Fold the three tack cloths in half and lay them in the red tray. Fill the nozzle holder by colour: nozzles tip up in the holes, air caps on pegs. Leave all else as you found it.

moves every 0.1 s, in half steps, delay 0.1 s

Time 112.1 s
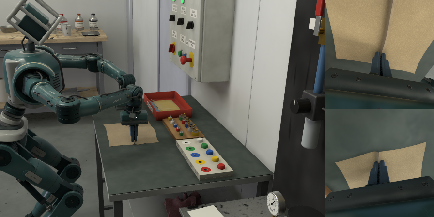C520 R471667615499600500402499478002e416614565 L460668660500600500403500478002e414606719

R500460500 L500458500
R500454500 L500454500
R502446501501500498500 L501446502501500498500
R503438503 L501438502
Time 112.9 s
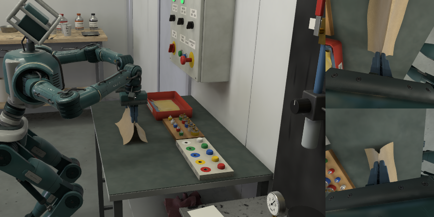C520 R472644617503600501403504477002e417609566 L461645661505600501403505477002e413594721

R507448535503498488500e513478514 L506448534503498488500
R509456546504498486500 L507456545505498487500
R509462554504498485500 L509462554504498485500
R510466558504500485500 L508466558504500485500
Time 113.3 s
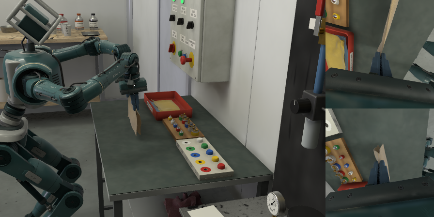C520 R473634624512599503404512476002e420605568 L462635668512599503404513476002e412586728

R509472560504500485500 L507472560504500485500
R511476563505500483500 L509476562505500483500e487470559
R511482563505500483500 L510482565505498483500
R510484565505500483500 L510482565505498483500
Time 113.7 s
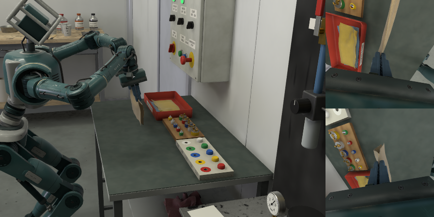C520 R475627638525597507406526476002e426604574 L464628682526596506407527476002e410580741

R510486565505500483500 L508486564506500485500
R510486565505500483500 L508486564506500485500
R510488565505500483500 L510488565504500485500
R510490565505500483500 L512490565505500483500
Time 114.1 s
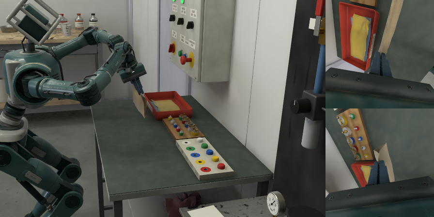C520 R477624652537592509410538477002e431602581 L466625696537592510411538477002e406577754

R512492565505500483500e521490538 L512492565505500483500
R514492566505498481500e519488538 L514492566505500481500
R518494565505498481500 L516494566505500481500
R519496563505500481500 L521496563505500481500
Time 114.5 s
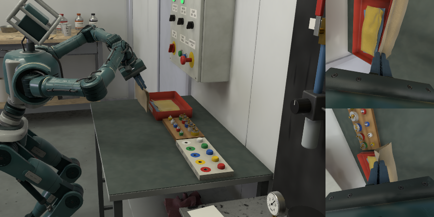C520 R480622666549586513416550478002e435601589 L469623710550586513417551479002e401575765

R523498564506500479500 L523496562505500481500
R525498562506500479500 L525496562505500481500
R530498559506500479500 L530496561506500479500
R535496557506500479500 L536498559506498479500
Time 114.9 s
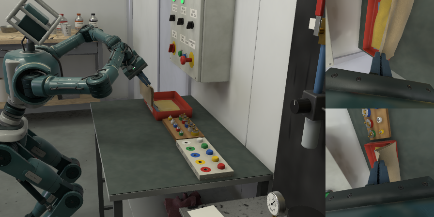C520 R485621679561578515425563481002e439601599 L474622724561577515425563481002e396577775

R542496552506500479500 L542498552506498479500
R550498546506500477500 L550498546506500479500
R556500539506500479500 L556500539506500479500
R557504533505498481500 L559502534506500479500e506512500
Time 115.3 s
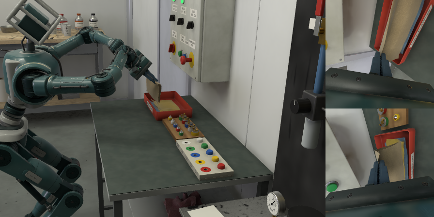C520 R495621690573566518436575484002e442602607 L484622735572566519436575483002e394580781

R561506528505498481500 L561506528505500481500
R562510522505500481500 L560506522505500483500
R561512518506500485500 L561512518504500485500
R562518516505500487500e503514519 L562518516504500485500
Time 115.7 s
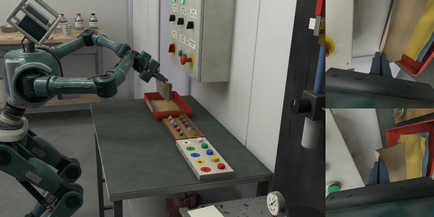C520 R508622696581556520446583486002e443605613 L497623740580555521446583486002e396583780

R561522514504500486500e502514517 L561522514504500486500
R557526513504500486500e503516521 L559524513503500488500
R551526511503500488500 L550524513503500490500
R545522510503500490500 L543522511503500490500
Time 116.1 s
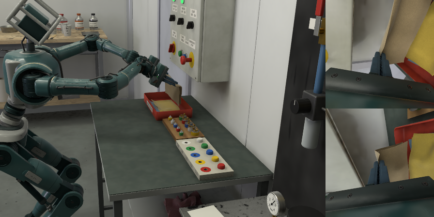C520 R520627699585548522454588489002e444608618 L509629743585547522454588488002e402589775

R535520507 L535518509502500492500
R527520507501500496500 L530520506502500494500
R521514506501500496500 L521516506
R514510504501500496500 L514510504
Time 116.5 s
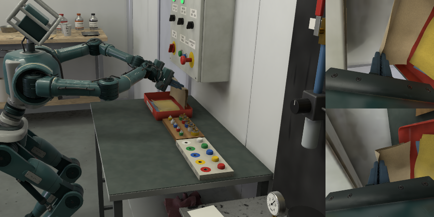C520 R528632701587544522457590489002e444612622 L517633745587543523458590490002e405595772

R508504500 L506504502501500498500
hold
R500500500
hold
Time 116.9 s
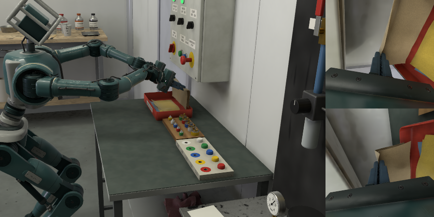C520 R529633701588543522458590490002e444613623 L518634745588542523459591490002e406596771

hold
hold
hold
hold
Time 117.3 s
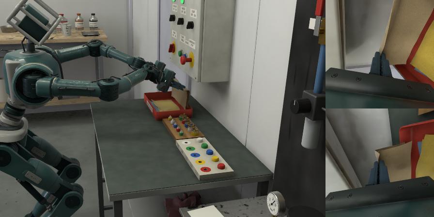C520 R529633701588543522458590490002e444613623 L518634746588542523459591490002e406596771

hold
hold
hold
hold
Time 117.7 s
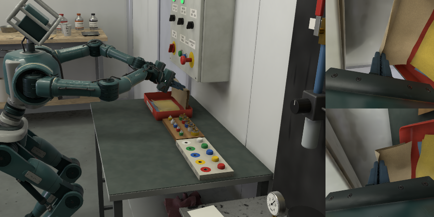C520 R529633701588543522458590490002e444613623 L518634746588542523459591490002e406596771

hold
hold
hold
hold
hold
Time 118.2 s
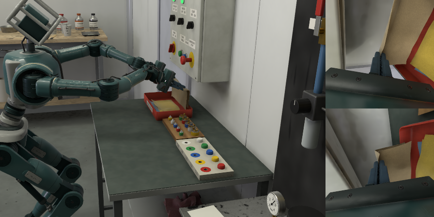C520 R529633701588543522458590490002e444613623 L518634746588542523459591490002e406596771

hold
R500508500499500504500 L502508501497502503500
R500518500498500508500 L502518501496502509500
R496528499496500515500 L496528499496500515500
R488534497494500521500 L489532495495500519500
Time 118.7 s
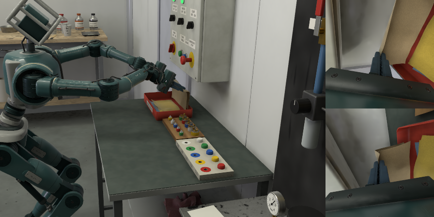C520 R529635701586547522455588489002e444613624 L518636746586547522455588488002e406597771

R481532495494500521500 L481534493494500523500
R475530493494500521500 L475532493494500523500
R473530493494500521500 L471528492494500521500
R471528492494500521500 L470528494495500519500e497490503
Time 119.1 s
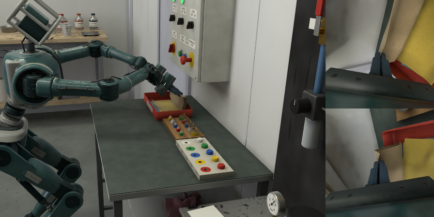C520 R525642700577561520441580485002e444613625 L514643744577560520442580485002e406597770

R471526492495500519500 L471526492495500519500e499494502
R471524492495500517500 L471524492495500517500e499500504
R471526492496500515500 L471526492495500517500
R471524492496500515500 L471524492496500515500
